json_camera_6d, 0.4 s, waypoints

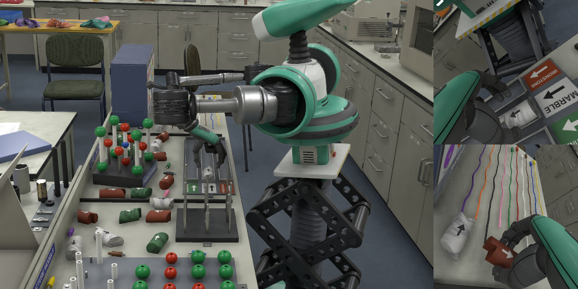R -166 -97 2249, -3 93 36, 26 -34 91, 31, tips 15 23 124, 24 70 125, 6 70 125, -10 43 56, -22 42 51. L -28 64 1803, 0 94 35, -100 1 -4, 49, tips 15 -15 125, 24 -79 126, 7 -79 125, -10 -41 65, -21 -39 59. Base. Camera 1562, 3 -93 -36
{"right": {"position": [-0.166, -0.097, 2.249], "rotation": [-0.966, -0.120, 0.227, 0.255, -0.337, 0.906], "gripper": 0.031, "thumb": [0.015, 0.023, 0.124], "index": [0.024, 0.070, 0.125], "middle": [0.006, 0.070, 0.125], "ring": [-0.010, 0.043, 0.056], "little": [-0.022, 0.042, 0.051]}, "left": {"position": [-0.028, 0.064, 1.803], "rotation": [0.040, 0.349, -0.936, -0.999, 0.013, -0.038], "gripper": 0.049, "thumb": [0.015, -0.015, 0.125], "index": [0.024, -0.079, 0.126], "middle": [0.007, -0.079, 0.125], "ring": [-0.010, -0.041, 0.065], "little": [-0.021, -0.039, 0.059]}, "base": [0.000, 0.000, 0.000]}

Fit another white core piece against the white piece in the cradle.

{"right": {"position": [-0.125, -0.116, 2.220], "rotation": [-0.994, 0.007, -0.112, -0.107, -0.358, 0.927], "gripper": 0.016, "thumb": [0.016, 0.039, 0.121], "index": [0.023, 0.062, 0.124], "middle": [0.006, 0.063, 0.123], "ring": [-0.010, 0.043, 0.056], "little": [-0.021, 0.041, 0.051]}, "left": {"position": [-0.077, 0.069, 1.730], "rotation": [0.197, 0.347, -0.917, -0.980, 0.070, -0.184], "gripper": 0.051, "thumb": [0.015, -0.014, 0.125], "index": [0.024, -0.080, 0.126], "middle": [0.007, -0.080, 0.125], "ring": [-0.010, -0.040, 0.066], "little": [-0.021, -0.039, 0.059]}, "base": [0.000, 0.000, 0.000]}
